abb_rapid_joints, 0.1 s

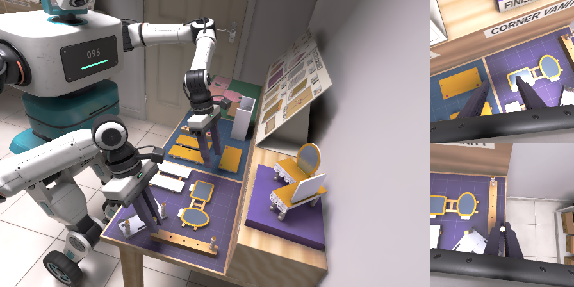R joints 58 49 -53 113 -123 93 47, 522 -234 900, 40 3 -92, 8 -100 0, 11. L joints 104 21 -107 95 -97 71 74, 546 64 914, 35 0 -94, -2 -100 0, 67. Torso joints 327. Base. Camera 734 -554 1441, -24 77 -59, 91 40 15
T_ROB_R: MoveAbsJ [58.0,48.9,-52.7,112.9,-122.8,92.8,46.8], vmax, fine, tool0;
T_ROB_R: g_MoveTo 10.9;
T_ROB_L: MoveAbsJ [104.4,21.0,-107.4,94.7,-97.4,70.9,74.4], vmax, fine, tool0;
T_ROB_L: g_MoveTo 66.8;
Set_torso [327.1];
Set_base [0.0,0.0,0.0];

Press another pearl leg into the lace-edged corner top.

T_ROB_R: MoveAbsJ [53.5,57.1,-50.4,122.5,-120.1,91.8,49.5], vmax, fine, tool0;
T_ROB_R: g_MoveTo 0.0;
T_ROB_L: MoveAbsJ [104.5,21.0,-107.4,94.7,-97.4,71.0,74.4], vmax, fine, tool0;
Set_base [-0.1,0.0,0.0];
